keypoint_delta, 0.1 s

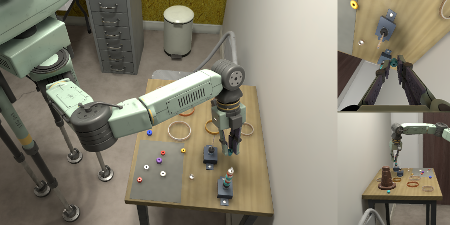R 193 757 495, 14 94 -32, 92 0 39, 18. Base. Camera 875, 1 77 64, 100 -1 0

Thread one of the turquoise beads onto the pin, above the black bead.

R486485503518500504505500511
